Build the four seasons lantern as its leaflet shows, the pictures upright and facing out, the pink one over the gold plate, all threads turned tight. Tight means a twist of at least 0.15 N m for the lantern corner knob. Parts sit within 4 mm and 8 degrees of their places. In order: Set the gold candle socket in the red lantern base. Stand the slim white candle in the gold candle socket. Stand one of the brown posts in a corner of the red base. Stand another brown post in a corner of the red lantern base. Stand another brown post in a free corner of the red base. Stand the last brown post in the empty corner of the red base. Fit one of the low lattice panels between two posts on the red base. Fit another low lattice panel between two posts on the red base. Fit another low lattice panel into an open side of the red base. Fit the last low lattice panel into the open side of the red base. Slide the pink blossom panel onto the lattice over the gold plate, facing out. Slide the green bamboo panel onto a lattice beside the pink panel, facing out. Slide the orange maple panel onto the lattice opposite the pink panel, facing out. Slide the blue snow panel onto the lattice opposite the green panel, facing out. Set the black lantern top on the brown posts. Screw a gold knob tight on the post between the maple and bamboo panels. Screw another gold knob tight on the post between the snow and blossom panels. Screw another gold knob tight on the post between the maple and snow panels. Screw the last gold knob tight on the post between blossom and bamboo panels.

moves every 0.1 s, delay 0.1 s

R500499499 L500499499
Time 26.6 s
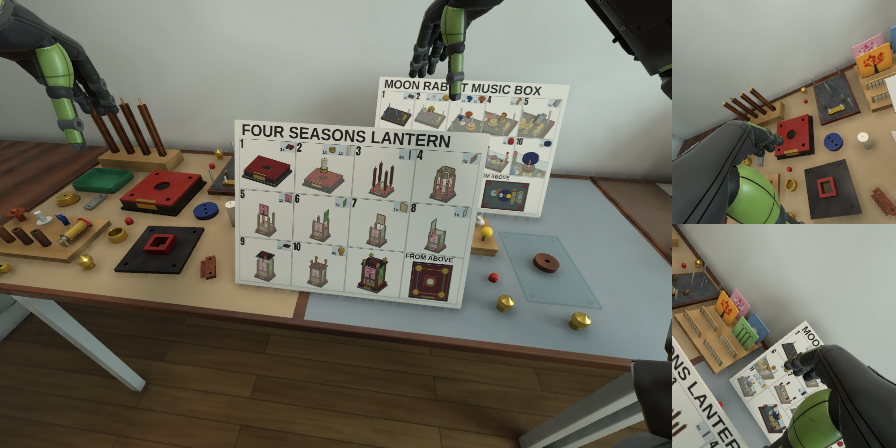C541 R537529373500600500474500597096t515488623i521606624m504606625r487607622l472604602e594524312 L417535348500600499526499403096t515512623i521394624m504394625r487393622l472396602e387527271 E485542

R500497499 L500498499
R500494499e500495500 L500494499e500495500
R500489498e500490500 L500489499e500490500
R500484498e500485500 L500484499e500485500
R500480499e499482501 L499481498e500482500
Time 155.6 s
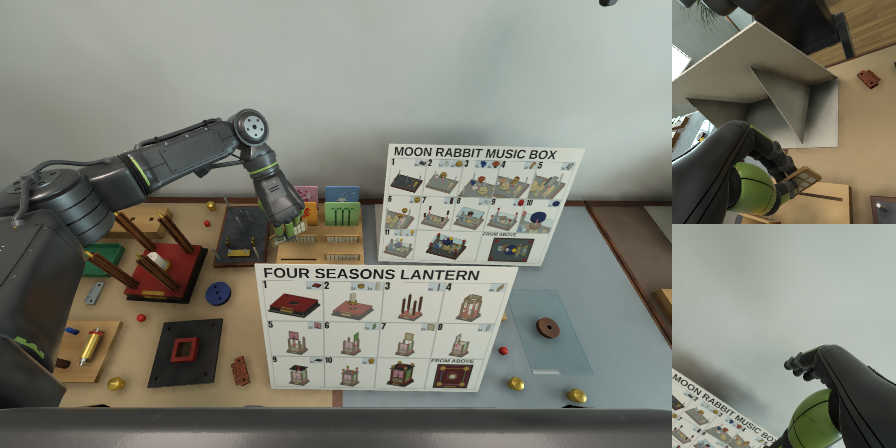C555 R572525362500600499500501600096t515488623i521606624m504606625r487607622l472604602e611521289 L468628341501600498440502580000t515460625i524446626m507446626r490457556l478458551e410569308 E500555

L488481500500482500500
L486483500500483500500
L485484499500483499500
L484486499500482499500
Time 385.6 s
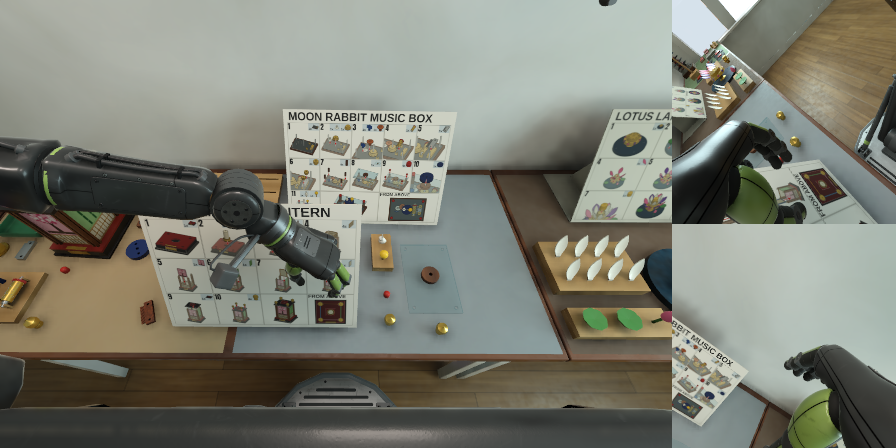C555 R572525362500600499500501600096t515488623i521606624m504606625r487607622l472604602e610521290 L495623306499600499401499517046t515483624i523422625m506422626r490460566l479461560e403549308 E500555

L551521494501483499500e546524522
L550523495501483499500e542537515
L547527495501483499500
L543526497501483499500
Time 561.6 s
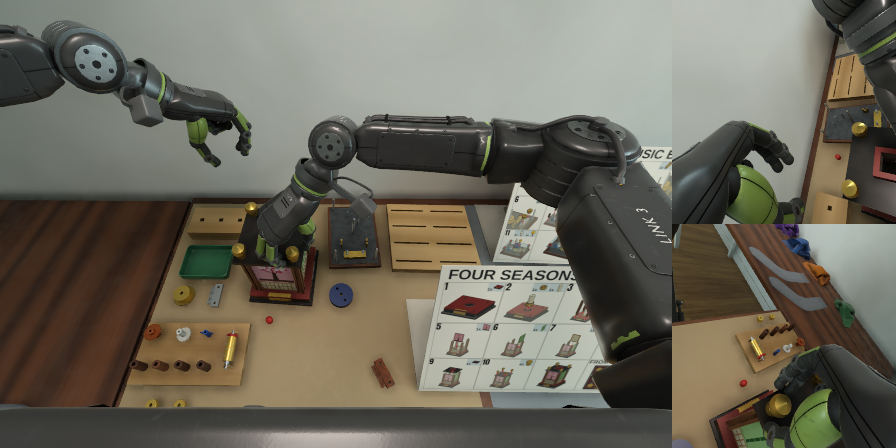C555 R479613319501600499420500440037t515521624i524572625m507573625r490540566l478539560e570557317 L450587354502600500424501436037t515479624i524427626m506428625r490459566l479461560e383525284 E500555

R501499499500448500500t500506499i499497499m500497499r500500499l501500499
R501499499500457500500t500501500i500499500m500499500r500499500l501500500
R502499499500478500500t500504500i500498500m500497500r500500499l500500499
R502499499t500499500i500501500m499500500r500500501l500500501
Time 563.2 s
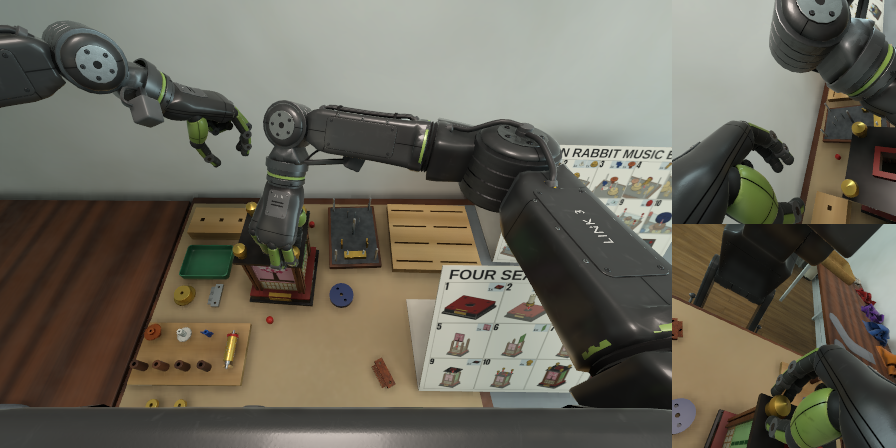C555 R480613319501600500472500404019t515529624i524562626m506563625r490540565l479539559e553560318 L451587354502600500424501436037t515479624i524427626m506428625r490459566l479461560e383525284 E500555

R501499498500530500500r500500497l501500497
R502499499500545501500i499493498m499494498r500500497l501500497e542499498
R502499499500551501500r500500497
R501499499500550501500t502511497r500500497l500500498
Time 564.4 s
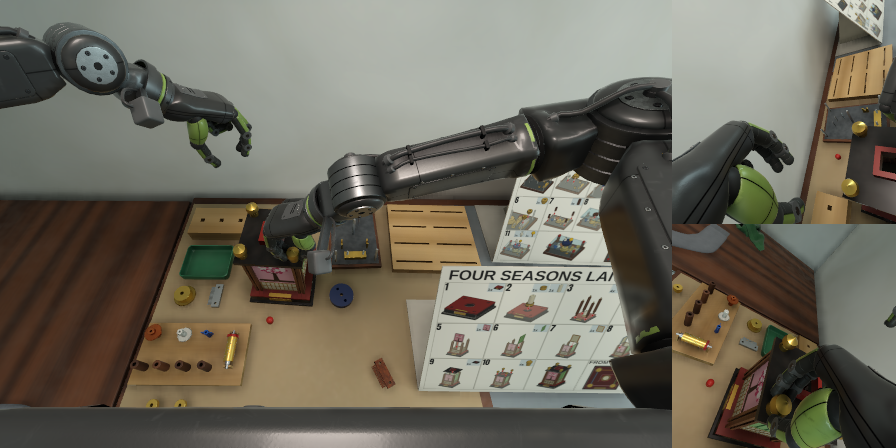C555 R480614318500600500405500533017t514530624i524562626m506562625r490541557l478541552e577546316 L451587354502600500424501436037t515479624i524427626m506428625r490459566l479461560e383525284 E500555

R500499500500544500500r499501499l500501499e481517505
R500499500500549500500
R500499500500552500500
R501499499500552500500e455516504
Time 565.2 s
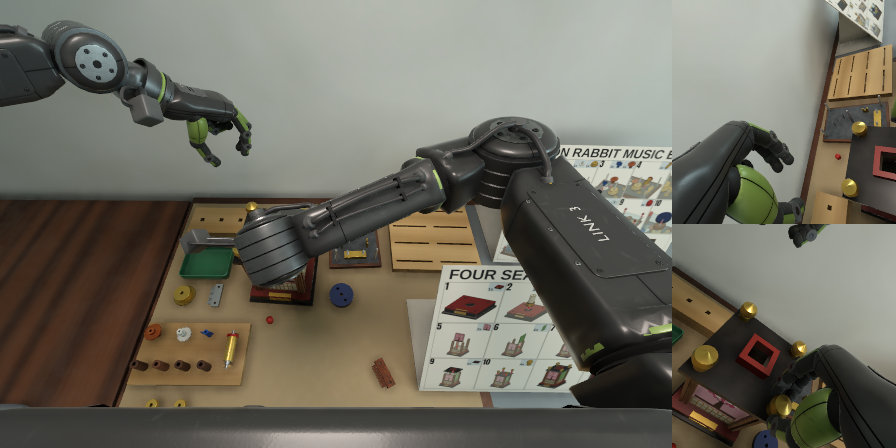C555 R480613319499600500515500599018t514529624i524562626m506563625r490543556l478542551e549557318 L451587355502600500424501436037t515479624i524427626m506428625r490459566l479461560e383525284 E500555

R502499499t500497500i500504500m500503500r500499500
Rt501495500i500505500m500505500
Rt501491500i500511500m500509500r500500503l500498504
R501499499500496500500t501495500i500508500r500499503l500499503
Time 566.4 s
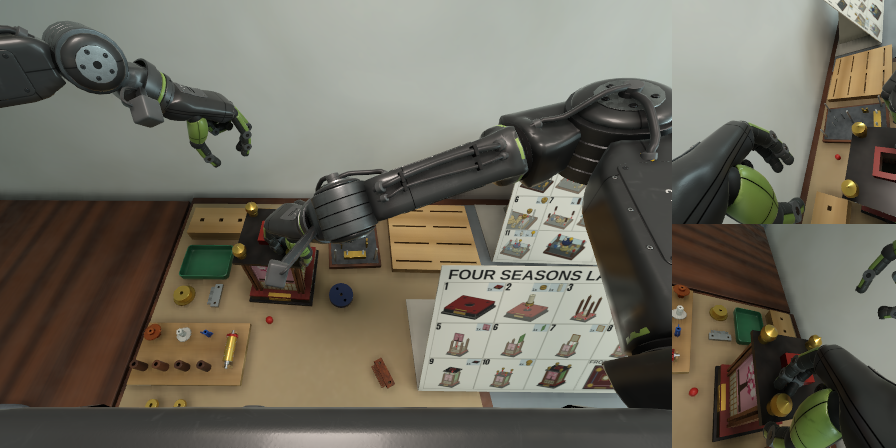C555 R480614318501600500416501555037t515521624i524572626m507573625r490540566l478540558e572547317 L450587354502600500424501436037t515479624i524427626m506428625r490459566l479461560e383525284 E500555

R501499500500466501500l500499501
R501498500500469501500l500499501
R501499500500471501500e498501500
R500498500501472500500e504525501
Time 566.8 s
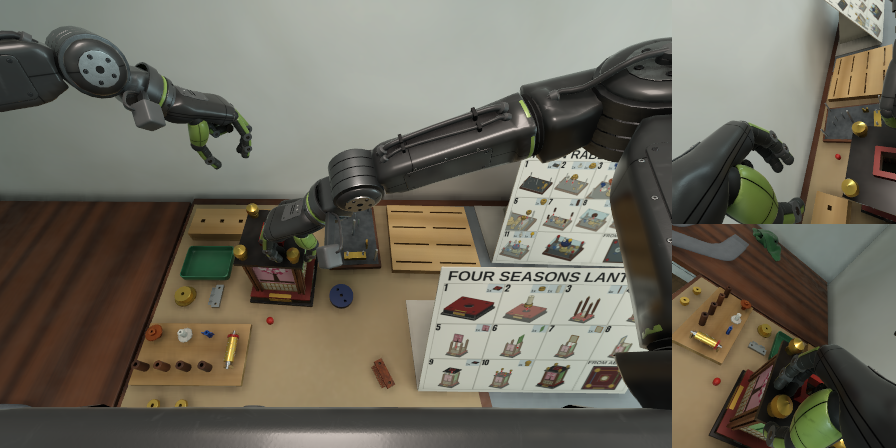C555 R479614319500600499400500505037t515521624i524572626m507573625r490540566l478539560e574537316 L451588354502600500424501436037t515479624i524427626m506428625r490459566l479461560e383525284 E500555

R501499499500470500500e503542502
R502499498500465500500e497549501
R502499498500460500500
R501500499500456500500
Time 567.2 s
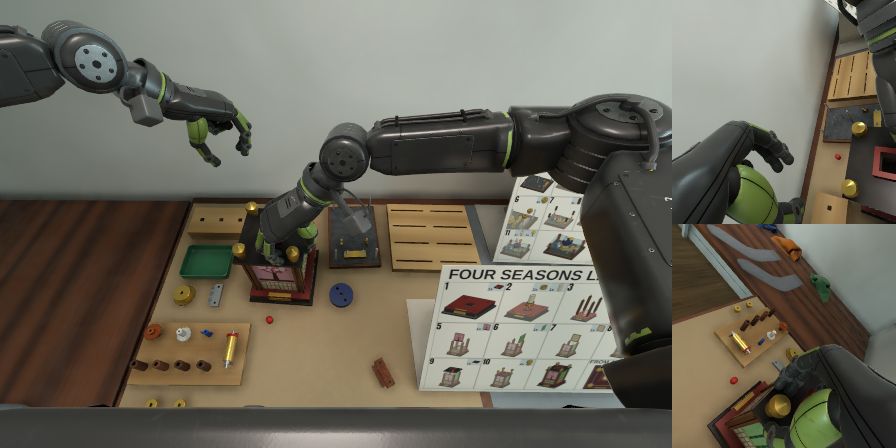C555 R479613318501600499410501456037t515521624i524572626m507573625r490540566l478539560e572554317 L450587354502600500424501436037t515479624i524427626m506428625r490459566l479461560e382525284 E500555

R500499500500451500500t500502500i500498500m500498500
R500499499500448500500t500503500i499497500
R501499498500449500500t500501500i500499500e452501502
R502499498500463500500t500501500
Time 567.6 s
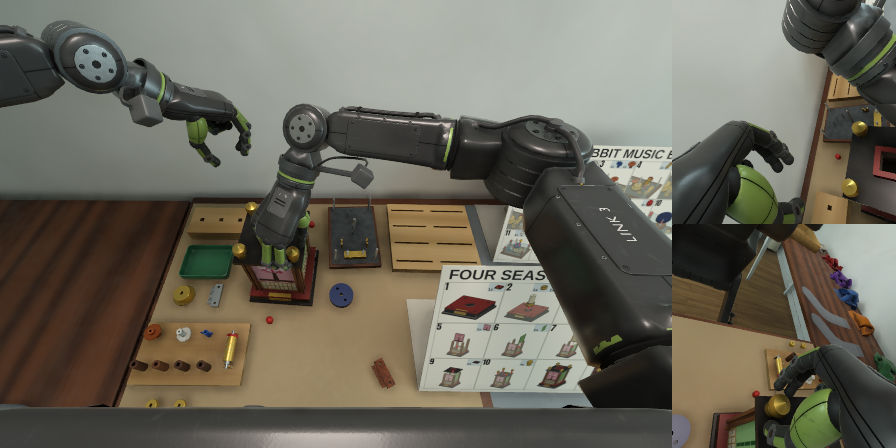C555 R479613319500600499454499411033t515523624i524570626m507571625r490540566l478539560e560558318 L450587354502600500424501436037t515479624i524427626m506428625r490459566l479461560e383525284 E500555

R502499499501483499500
hold
hold
hold
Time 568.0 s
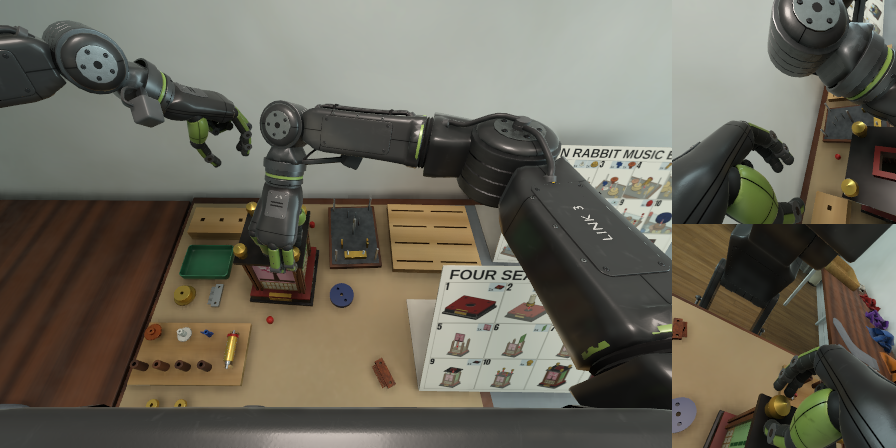C555 R480613318501600500477500403033t515523624i524571626m507571625r490540566l478539560e551558318 L451587354502600500424501436037t515479624i524427626m506428625r490459566l479461560e383525284 E500555

hold
R500499499500501501500t500504500i500494500m500495500
hold
Rt500504500i500494500m500495500
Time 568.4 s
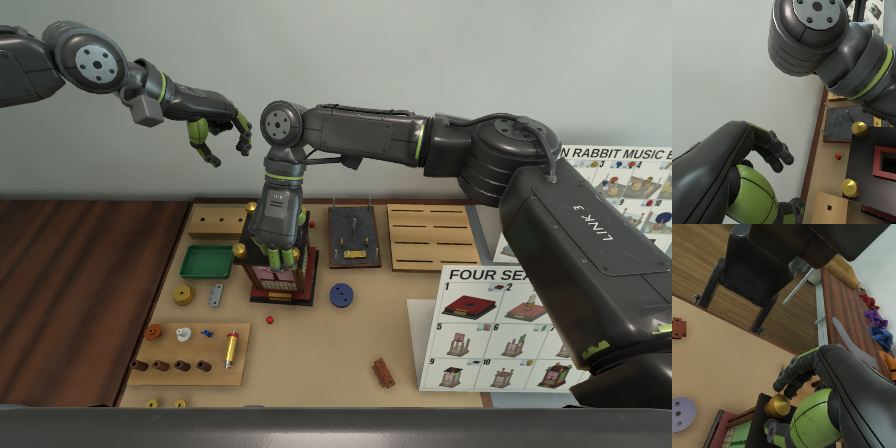C555 R479613319500600500476500403026t515526624i524566626m507567625r490540566l478539560e551558318 L451587354502600500424501436037t515479624i524427626m506428625r490459566l479461560e383525284 E500555

Rt500504500i500494500m500495500
R501499499500501501500i500494500m500495500
Rt500499500i500498499m500495500
R501499499500501500500t500501500i499497499m500499500
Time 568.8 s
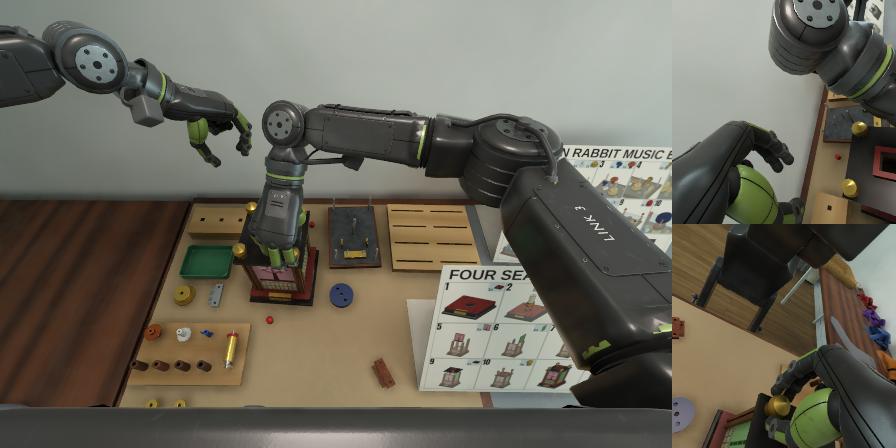C555 R479613319499600500475499403020t515527625i524562626m507562626r490540566l478539560e552558318 L451587354502600500424501436037t515479624i524427626m506428625r490459566l479461560e383525284 E500555

R501499499501505500500t500506499i499496499m500499499r500500499l500500499
R501499499501522500500t501511497i499494498m499497498r500500497l501500498
R502499499500541500500t501514497i499493498m499495498l501500497e539497499
R502499499500551501500r500500497
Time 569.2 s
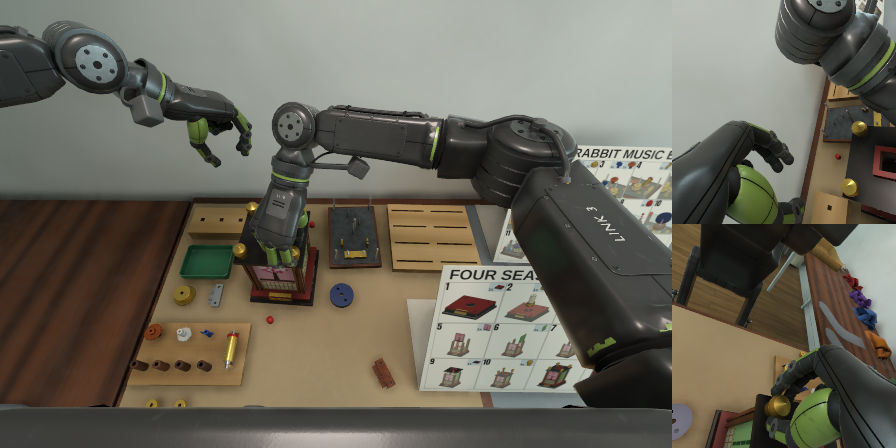C555 R480613319500600500446500416018t514528624i524561625m506562625r490540564l479539558e561558318 L451587354502600500424501436037t515479624i524427626m506428625r490459566l479461560e383525284 E500555

R501499498500552501500t502512497i498493498m500495498r500500497l501501497
R500498498500547501500t503511497i498492498r500500497e534484495
R500499498500541501500r500500497l500500498e522473497
R500499499500537501500r500500497l500500498
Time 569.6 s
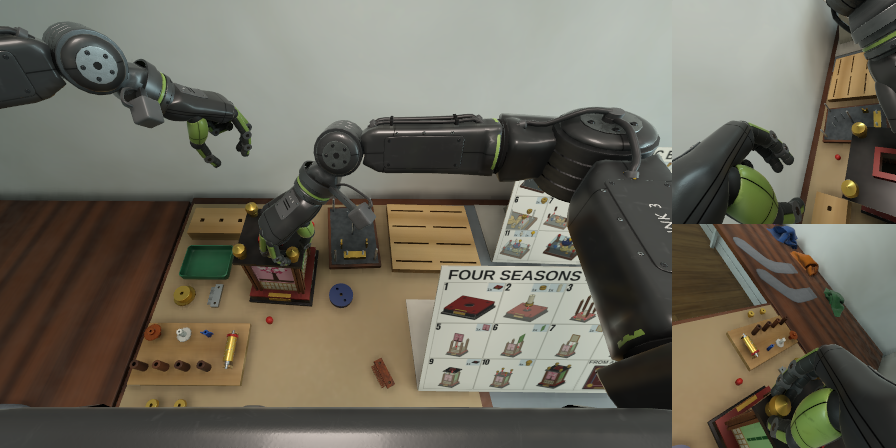C555 R479614319500600501405500470018t514529624i524561626m506562625r490540560l479540555e574551317 L450587354502600500424501436037t515479624i524427626m506428625r490459566l479461560e382525284 E500555

R501499498500535500500
R501499498499533500500r500501497l500501498e506493499
R501499498499532501500e507517498
R501499498500535501500e503525499 Le502499501
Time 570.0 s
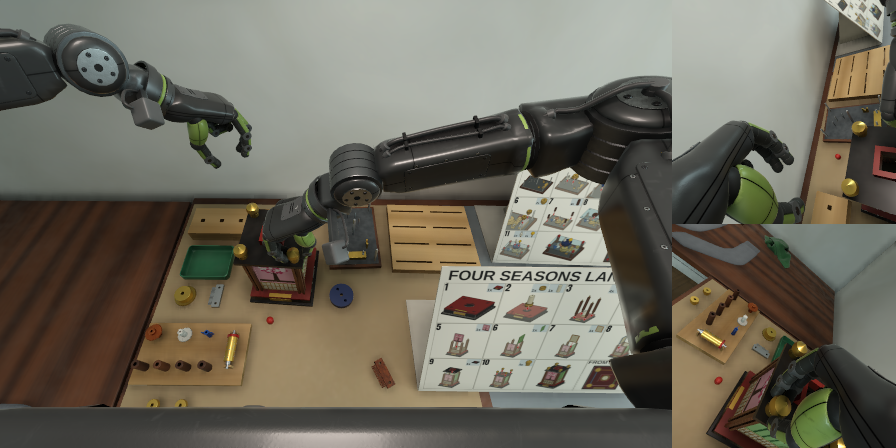C555 R480614318500600500401500512018t514528624i524561626m506562625r490541558l479540552e577546316 L451588355502600500424502436037t515479624i524427626m506428625r490459566l479461560e383525284 E500555

R501499498500539500500t504512497i499493498r500501499l500501499
R501498499500543500500
R501499499500549500500
R500498500500552500500r499501499e462517506
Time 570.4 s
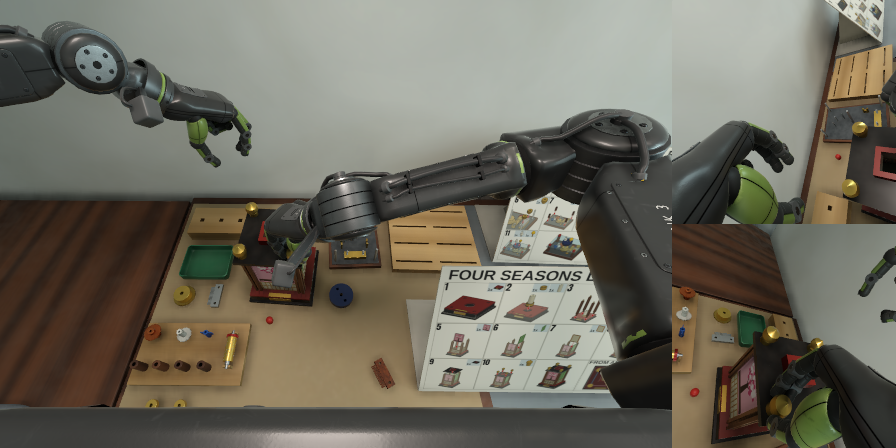C555 R479614318500600500431500572018t515529624i524561626m506562625r490542556l478541551e572557317 L450587354502600500424501436037t515479624i524427626m506428625r490459566l479461560e383524284 E500555

R500498499500553500500
R500499499501553500500
R501499499500554499500e446506500
R501498499500546499500t502507499i499496499m500497499
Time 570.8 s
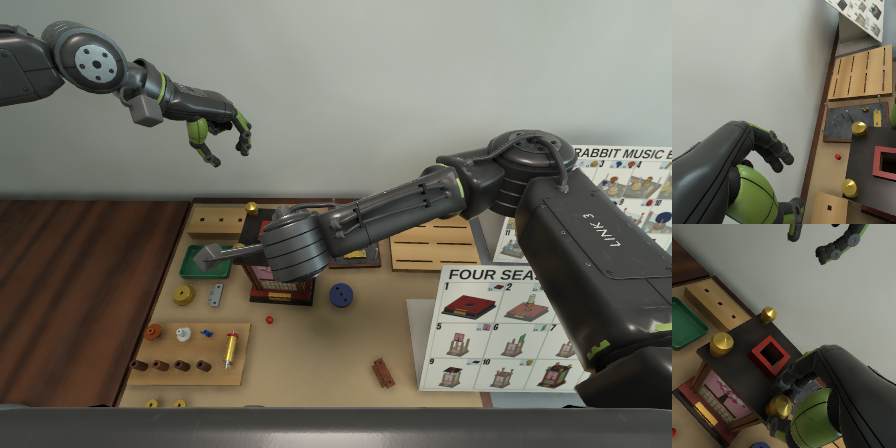C555 R479614319499600500500500600018t515529624i524561626m506562625r490542556l478541551e553562318 L451587354502600500424501436037t515479624i524427626m506428625r490459566l479461560e383524284 E500555

R501498499500526499500t500501500i500499500m500499500e475501498
Rt500498500i500502500m500502500
Rt501496500i500504500m500504500
R502499498500499499500t501493499i500511499m500508499r500499502l500499501
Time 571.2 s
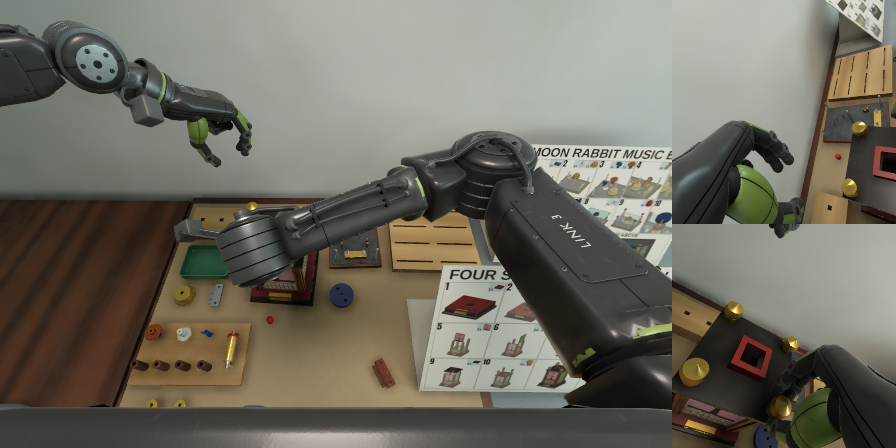C555 R480613319499600501523499597021t514527625i524562626m506564625r490542556l478541551e547562317 L451587355502600500424501436037t515479624i524427626m506428625r490459566l479461560e383524284 E500555

Rt501493500i499511499m500508500r501497503l501498503
R500499499500491500500t500497500i499507499r500499506l501498505e506487503
R501499499500472500500r500499504e521475505
R502499499500456499500r500500503
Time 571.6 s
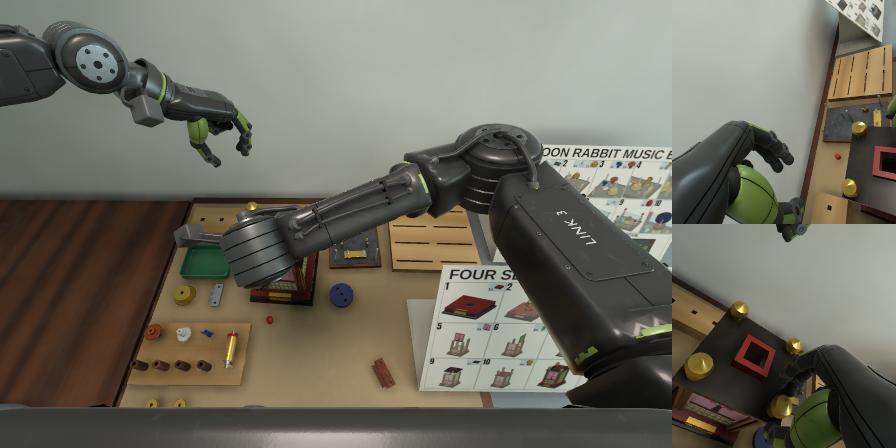C555 R479613319500600501504499600037t515521624i523573625m506572625r490540561l479539556e551557319 L451587355502600500424501436037t515479624i524427626m506428625r490459566l479461560e384524284 E500555

R502499498499450500500r500500502l500500502
R502499498499449500500r500500502
R502498499500448500500r500500502l500500502
R501498499500449501500r500500502
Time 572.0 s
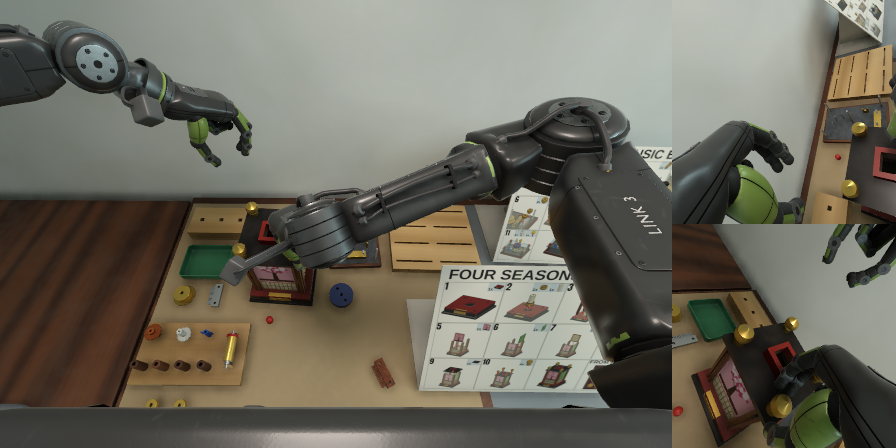C555 R479614318501600500435501576037t515521624i523573625m506572625r490540564l478539558e569551318 L451587355502600500424501436037t515479624i524427626m506428625r490459566l479461560e383524284 E500555

R500498499500454501500r500500502l501500502e526481495
R501499499500459500500
R501499500500463501500
R501499500500467501500
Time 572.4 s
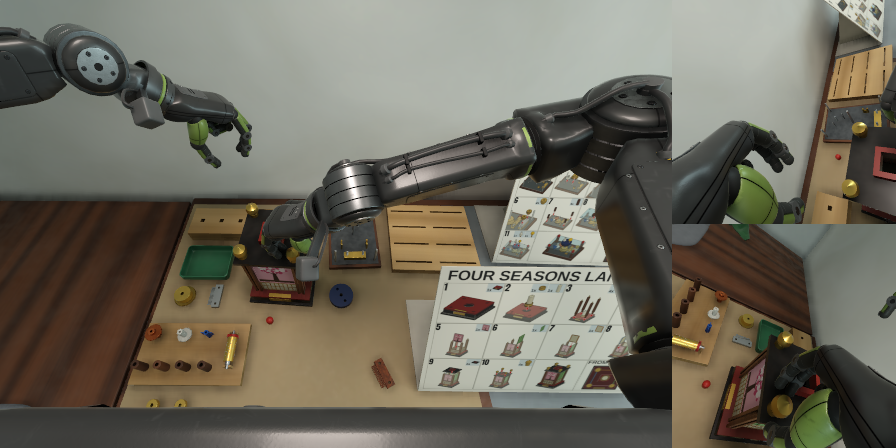C555 R480614318501600500403501524037t515521624i523573625m506572625r490540566l479539560e576543316 L450588355502600500424501436037t515479624i524427626m506428625r490459566l479461560e383524284 E500555

R500498501500469501500e499498500
R500498500500469500500e499524502
R500499498500466500500e499548500
R502498499500463500500e491546500
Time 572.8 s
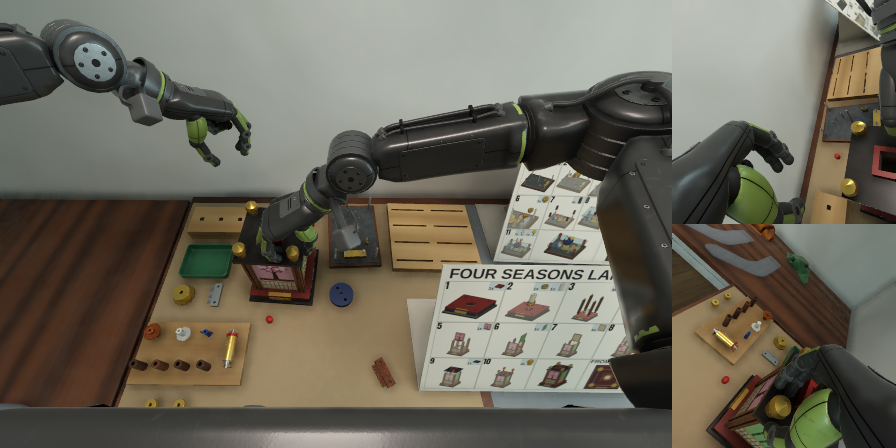C555 R479613319500600500403500477037t515521624i523573625m506572625r490540566l479539560e576551317 L451587355502600500424502436037t515479624i524427626m506428625r490459566l479461560e383524284 E500555

R502501499500458500500
R501500499500452500500t500501500m500499500
R500498499500449500500t500503500
R500499498500449500500t501507499i500498500m500497499r500500499l500500498e452500504
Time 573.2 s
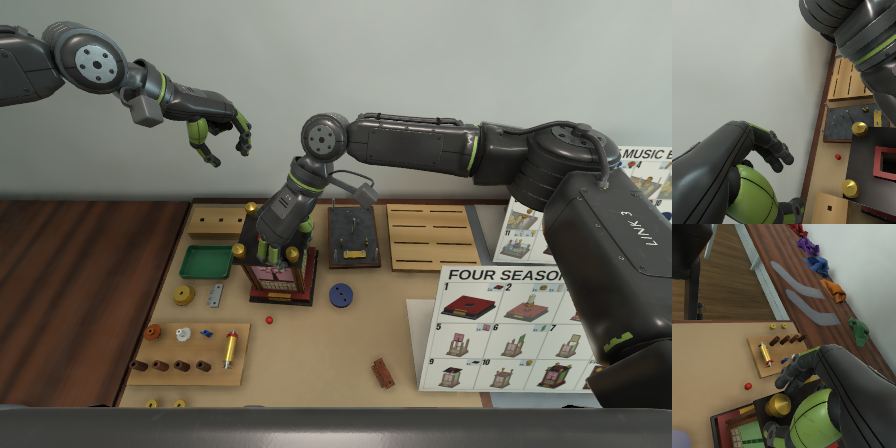C555 R479613319500600500438500421035t515522624i523573625m506572625r490540566l479539560e563560318 L450587354502600500424501436037t515479624i524427626m506428625r490459566l479461560e383524284 E500555

R501499498500462500500t500502500i500500501m500499500r500500501l500500499
R502498499500482500500t500505499i500498500m500497499r500500499
Rt500497500i500498500m500500501r500500501l500500501
hold
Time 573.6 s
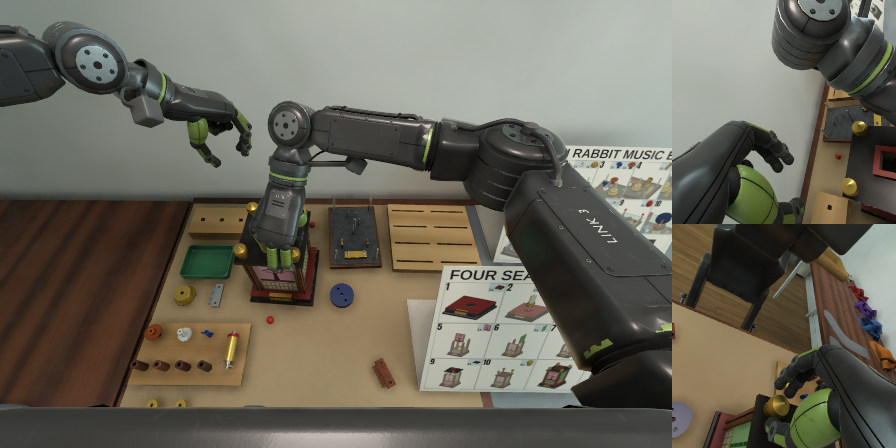C555 R480613318500600499469499405029t515526624i523571625m506569625r490540565l479539559e554560318 L451587354502600500424501435037t515479624i524427626m506428625r490459566l479461560e384524284 E500555

R501500499501500500500
hold
R500499499t500503500i500496500m500494499
R501499499
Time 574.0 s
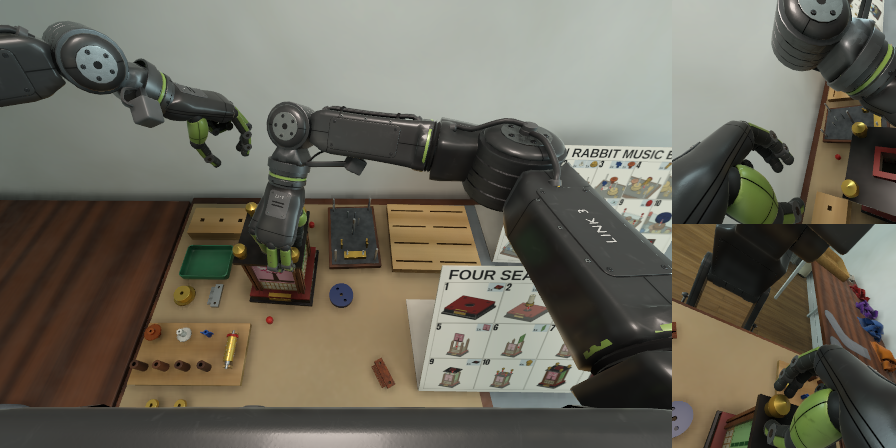C555 R479613318500600500469499405031t515524624i523569625m506569626r490540566l479539559e553560318 L451587354502600500424501436037t515479624i524427626m506428625r490459566l479461560e383524284 E500555

R501500499501500499500t500503501i500495500m500494500
Rt500503500i500495500m500496500
R501499498501501500500t500504500i500495500m500495500
Rt500505500i500495500m500495500
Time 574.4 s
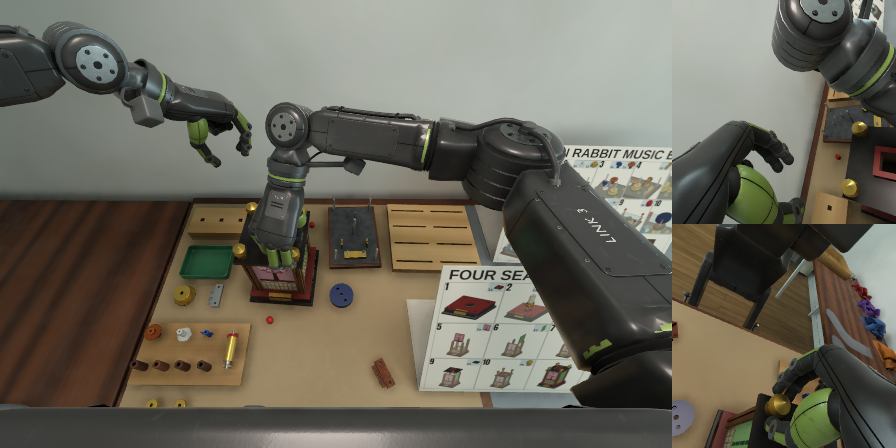C555 R479614318501600500468501405021t515527624i524563625m506562625r490540566l479539559e553559318 L451587354502600500424501436037t515479624i524427626m506428625r490459566l479461560e383524284 E500555

R501499499500501500500t499500500i500499500m500499500
R501499499500501500500t500505499i500498499m500499499r500500499
R501499499500506500500t501510497i499497498m500497498r500500497l500500498
R502499499500524500500t501512497i499495499m500495498l501500497
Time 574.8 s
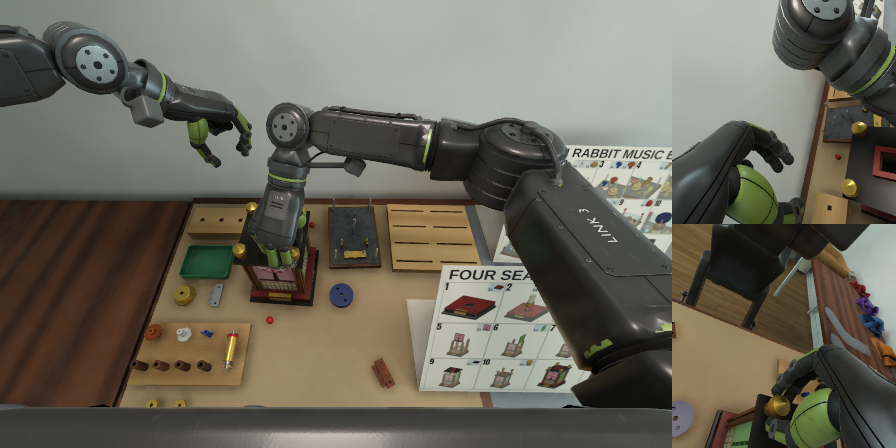C555 R479613318501600501464501407019t515528624i524562625m506561625r490540565l479539559e555560318 L451587354502600500424501436037t515479624i524427626m506428625r490459566l479461560e383524284 E500555

R502499499500541501500i499495499m500495498r500500497e538501498
R502499498500549501500t501511497i499494498m500494497r500500497l501501497
R502499498500550501500t502511497i499494498m500494498r500500497e540490495
R501498498500546501500r500500497l500500498e531481496
